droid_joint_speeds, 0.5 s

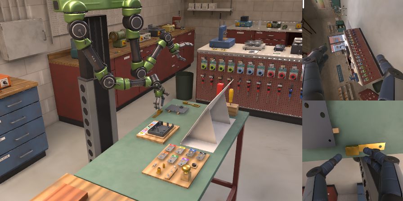R joints -67 18 70 28 -57 133, 258 299 915, 0 0 -100, 25 -97 0, 51, tips 0 -35 146, 12 34 146, -12 34 146. L joints 75 -1 142 0 -108 -23, 234 659 1267, 48 82 -32, -35 -15 -92, 120, tips 0 69 145, 12 -68 147, -12 -68 147. Torso joints 796. Base. Camera 1608 -1114 1760, -66 65 -38, 71 71 -3

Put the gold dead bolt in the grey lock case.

[0.00, 0.03, -0.20, 0.06, 0.15, -0.10, 0.59, 0.000, 0.000, 0.000, 0.000, 0.000, 0.000, 0.000, 0.000, 0.000, 0.00, 0.00, 0.00, 0.00, 0.00, 0.00, 0.05, 0.000, 0.000, 0.000, 0.000, 0.000, 0.000, 0.000, 0.000, 0.000, 0.000, 0.000, 0.000, 0.000]
